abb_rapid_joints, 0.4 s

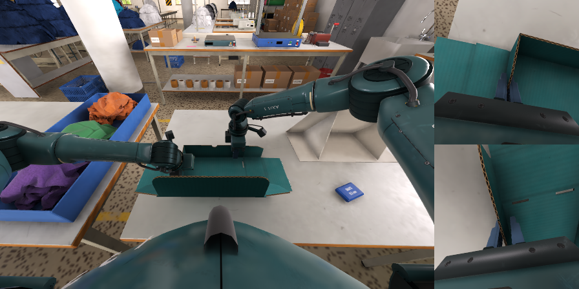R joints 101 12 -126 77 -70 61 146, 515 -67 828, 0 -1 -100, -100 -1 0, 17. L joints 81 42 -105 121 -137 74 91, 448 140 825, 48 1 -88, 2 -100 0, 3. Torso joints 356. Base. Head 1 45. Camera 109 1 1287, 71 1 -71, 2 -100 0
T_ROB_R: MoveAbsJ [100.6,11.7,-125.8,76.8,-70.3,61.1,145.8], vmax, fine, tool0;
T_ROB_R: g_MoveTo 16.7;
T_ROB_L: MoveAbsJ [80.9,42.1,-105.1,120.6,-136.6,73.6,90.7], vmax, fine, tool0;
T_ROB_L: g_MoveTo 2.6;
Set_torso [356.2];
Set_base [0.0,0.0,0.0];
Set_head [1.1,45.1];

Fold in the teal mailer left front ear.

T_ROB_R: MoveAbsJ [107.6,17.6,-122.5,81.7,-68.1,64.7,133.3], vmax, fine, tool0;
T_ROB_R: g_MoveTo 51.7;
T_ROB_L: MoveAbsJ [79.5,41.8,-106.1,119.7,-140.1,72.5,91.7], vmax, fine, tool0;
T_ROB_L: g_MoveTo 0.2;
Set_base [-0.1,-0.1,0.0];
Set_head [1.1,44.9];
